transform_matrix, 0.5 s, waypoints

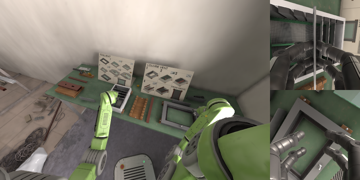R 294 -510 139, 20 -30 -93, -98 -14 -17, 36, tips 18 -26 147, 18 26 147, -18 26 147, -18 -26 147. L 604 75 112, 63 -6 -78, 70 -39 60, 0, tips 18 6 146, 18 -9 145, -18 -8 146, -18 7 146. Base. Camera 109 -15 744, 64 -12 -76, -18 -98 0
right matrix: 0.082 -0.976 0.203 0.294 -0.945 -0.141 -0.295 -0.510 0.317 -0.168 -0.934 0.139; gripper: 0.036; thumb: 0.018 -0.026 0.147; index: 0.018 0.026 0.147; middle: -0.018 0.026 0.147; ring: -0.018 -0.026 0.147
left matrix: 0.335 0.702 0.629 0.604 0.920 -0.388 -0.058 0.075 0.203 0.598 -0.776 0.112; gripper: 0.000; thumb: 0.018 0.006 0.146; index: 0.018 -0.009 0.145; middle: -0.018 -0.008 0.146; ring: -0.018 0.007 0.146
base: 0.000 0.000 0.000

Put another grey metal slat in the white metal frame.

right matrix: 0.081 -0.976 0.204 0.294 -0.945 -0.140 -0.295 -0.510 0.316 -0.169 -0.934 0.139; gripper: 0.035
left matrix: 0.355 0.688 0.633 0.615 0.910 -0.408 -0.067 0.074 0.213 0.600 -0.771 0.097; thumb: 0.018 -0.005 0.140; index: 0.018 0.009 0.137; middle: -0.018 0.011 0.136; ring: -0.018 -0.012 0.137
